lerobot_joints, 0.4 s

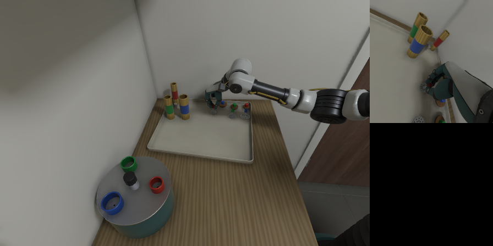R joints 36 43 72 24 -70 23, 555 -595 798, 0 0 -100, 83 -56 0, 5, tips 15 37 124, 24 55 125, 6 57 125, -10 40 61, -21 40 55. Torso joints 240. Base. Camera 583 106 1325, 12 -74 -67, -99 -9 -9
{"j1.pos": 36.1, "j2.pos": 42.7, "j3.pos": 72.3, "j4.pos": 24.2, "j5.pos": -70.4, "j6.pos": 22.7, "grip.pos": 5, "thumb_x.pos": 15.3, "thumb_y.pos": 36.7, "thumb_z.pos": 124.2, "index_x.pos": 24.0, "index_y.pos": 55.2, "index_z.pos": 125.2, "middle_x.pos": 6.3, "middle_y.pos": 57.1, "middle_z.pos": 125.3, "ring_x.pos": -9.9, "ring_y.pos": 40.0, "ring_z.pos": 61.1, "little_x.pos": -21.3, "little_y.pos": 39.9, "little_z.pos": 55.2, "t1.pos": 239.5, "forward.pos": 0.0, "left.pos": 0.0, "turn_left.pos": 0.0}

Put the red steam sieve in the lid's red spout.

{"j1.pos": 37.1, "j2.pos": 43.8, "j3.pos": 75.1, "j4.pos": 24.8, "j5.pos": -73.9, "j6.pos": 23.3, "grip.pos": 0, "thumb_x.pos": 16.1, "thumb_y.pos": 44.0, "thumb_z.pos": 122.3, "index_x.pos": 23.0, "index_y.pos": 51.5, "index_z.pos": 123.8, "middle_x.pos": 6.0, "middle_y.pos": 53.2, "middle_z.pos": 123.9, "ring_x.pos": -9.9, "ring_y.pos": 41.0, "ring_z.pos": 57.6, "little_x.pos": -21.2, "little_y.pos": 40.5, "little_z.pos": 53.4, "t1.pos": 239.6, "forward.pos": 0.0, "left.pos": 0.0, "turn_left.pos": 0.0}
